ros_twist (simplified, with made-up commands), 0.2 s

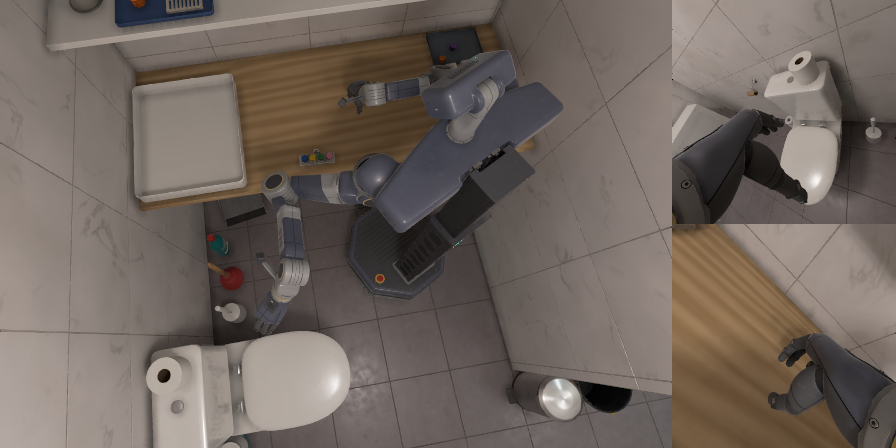R 462 -32 929, 0 0 -100, 95 -31 0, 50, tips 15 14 125, 24 80 126, 6 80 125, -10 41 66, -22 39 60. L 7 641 1014, 0 0 -100, 22 -97 0, 96, tips 15 12 123, 21 -106 124, 4 -106 125, -13 -107 122, -28 -104 102. Base. Camera -179 542 2205, 23 -17 -96, -60 -80 0

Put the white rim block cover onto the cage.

right_twist: {linear: {x: 0.099, y: -0.263, z: 0.002}, angular: {x: 0.00, y: 0.01, z: -0.02}}
right_gripper: {position: 0.051}
right_thumb: {thumb_x: 0.000, thumb_y: 0.000, thumb_z: 0.000}
right_index: {index_x: 0.000, index_y: 0.000, index_z: 0.000}
right_middle: {middle_x: 0.000, middle_y: 0.000, middle_z: 0.000}
right_ring: {ring_x: 0.000, ring_y: 0.000, ring_z: 0.000}
right_little: {little_x: 0.000, little_y: 0.000, little_z: 0.000}
left_twist: {linear: {x: 0.000, y: 0.002, z: -0.001}, angular: {x: 0.00, y: 0.00, z: 0.00}}
left_gripper: {position: 0.096}
left_thumb: {thumb_x: 0.000, thumb_y: 0.000, thumb_z: 0.000}
left_index: {index_x: 0.000, index_y: 0.000, index_z: 0.000}
left_middle: {middle_x: 0.000, middle_y: 0.000, middle_z: 0.000}
left_ring: {ring_x: 0.000, ring_y: 0.000, ring_z: 0.000}
left_little: {little_x: 0.000, little_y: 0.000, little_z: 0.000}
cmd_vel: {linear: {x: 0.000, y: 0.000}, angular: {z: 0.00}}
